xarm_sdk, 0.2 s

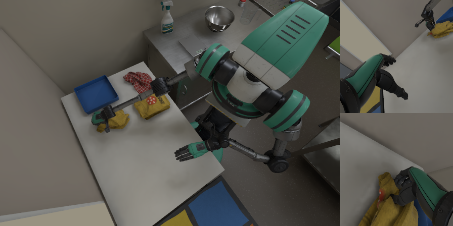R 587 -585 841, -11 -12 -99, 72 -69 0, 39, tips 15 20 124, 21 74 126, 4 74 126, -12 74 122, -27 76 109. L 395 -28 991, 35 -23 -91, -76 49 -42, 96, tips 15 12 123, 21 -106 124, 4 -106 125, -13 -107 122, -28 -105 102. Base. Camera 636 7 1916, -35 -25 -90, -66 75 5
right.set_servo_cartesian([587.1, -585.2, 841.5, 179.7, 9.3, 46.4])
right.set_gripper_position(341)
right.move_thumb(14.9, 20.1, 124.1)
right.move_index(20.9, 73.6, 125.5)
right.move_middle(4.3, 73.7, 125.6)
right.move_ring(-12.4, 74.3, 121.7)
right.move_little(-27.3, 76.2, 109.4)
left.set_servo_cartesian([395.2, -28.1, 990.7, -155.3, -0.1, -123.0])
left.set_gripper_position(850)
left.move_thumb(15.4, 12.3, 123.0)
left.move_index(20.9, -105.6, 123.9)
left.move_middle(4.1, -106.2, 125.2)
left.move_ring(-12.8, -107.5, 121.9)
left.move_little(-28.1, -105.0, 101.8)
base.move(0.0, 0.0, 0.0)

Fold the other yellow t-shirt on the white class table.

right.set_servo_cartesian([586.5, -585.8, 838.3, 179.7, 9.3, 46.4])
right.set_gripper_position(350)
right.move_thumb(15.6, 20.0, 124.4)
right.move_index(20.9, 73.7, 125.7)
right.move_middle(4.3, 73.8, 125.7)
right.move_ring(-12.4, 74.1, 121.6)
right.move_little(-27.3, 76.6, 109.4)
left.set_servo_cartesian([395.6, -28.5, 990.6, -155.3, -0.1, -123.0])
left.move_thumb(15.6, 12.2, 122.9)
left.move_index(20.7, -106.3, 124.0)
left.move_middle(4.2, -106.0, 125.3)
left.move_ring(-12.8, -107.2, 122.0)
left.move_little(-28.1, -105.3, 102.0)
base.move(0.1, 0.0, 0.0)
